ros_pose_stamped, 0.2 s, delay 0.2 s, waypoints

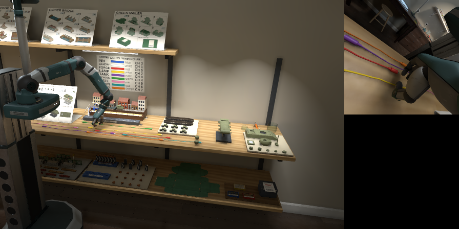R 309 364 29, -13 6 -99, -38 -92 0, 12, tips 18 28 106, 17 66 107, 6 44 74. Base. Camera 1107 -1372 822, -12 93 -35, 99 15 4
pose: {position: {x: 0.3086, y: 0.3642, z: 0.0292}, orientation: {x: -0.978, y: 0.195, z: 0.070, w: 0.016}}
gripper: {position: 0.0122}
thumb: {thumb_x: 0.0177, thumb_y: 0.0277, thumb_z: 0.1062}
index: {index_x: 0.0174, index_y: 0.0660, index_z: 0.1074}
middle: {middle_x: 0.0063, middle_y: 0.0437, middle_z: 0.0738}
base: {forward: 0.0000, left: 0.0000, turn_left: 0.000}

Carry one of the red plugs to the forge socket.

pose: {position: {x: 0.3092, y: 0.3608, z: 0.0285}, orientation: {x: -0.979, y: 0.180, z: 0.090, w: 0.015}}
gripper: {position: 0.0130}
thumb: {thumb_x: 0.0177, thumb_y: 0.0277, thumb_z: 0.1061}
index: {index_x: 0.0168, index_y: 0.0665, index_z: 0.1075}
middle: {middle_x: 0.0063, middle_y: 0.0438, middle_z: 0.0740}
base: {forward: 0.0008, left: 0.0000, turn_left: 0.000}
